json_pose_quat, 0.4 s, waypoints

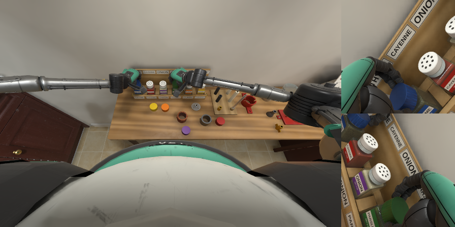R 514 -31 917, 27 0 -96, 72 66 21, 40, tips 15 18 124, 24 71 125, 7 75 125, -11 43 56, -22 42 51. L 518 198 920, 27 14 -95, -94 27 -22, 40, tips 15 -19 124, 24 -74 125, 6 -76 125, -10 -43 56, -22 -42 51. Base. Head 0 63. Camera 68 0 1433, 44 0 -90, 0 -100 0
{"right": {"position": [0.514, -0.031, 0.917], "rotation": [0.124, 0.409, 0.902, 0.059], "gripper": 0.040, "thumb": [0.015, 0.018, 0.124], "index": [0.024, 0.071, 0.125], "middle": [0.007, 0.075, 0.125], "ring": [-0.011, 0.043, 0.056], "little": [-0.022, 0.042, 0.051]}, "left": {"position": [0.518, 0.198, 0.920], "rotation": [0.152, -0.604, 0.782, -0.025], "gripper": 0.040, "thumb": [0.015, -0.019, 0.124], "index": [0.024, -0.074, 0.125], "middle": [0.006, -0.076, 0.125], "ring": [-0.010, -0.043, 0.056], "little": [-0.022, -0.042, 0.051]}, "base": [0.000, 0.000, 0.000], "head": [-0.002, 1.100]}

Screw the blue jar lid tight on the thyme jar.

{"right": {"position": [0.518, -0.033, 0.916], "rotation": [0.139, 0.737, 0.662, 0.001], "gripper": 0.025, "thumb": [0.017, 0.048, 0.116], "index": [0.023, 0.059, 0.122], "middle": [0.006, 0.057, 0.120]}, "left": {"position": [0.519, 0.200, 0.919], "rotation": [0.131, -0.247, 0.957, -0.080], "gripper": 0.025, "thumb": [0.017, -0.045, 0.117], "index": [0.022, -0.061, 0.122], "middle": [0.006, -0.061, 0.120]}}
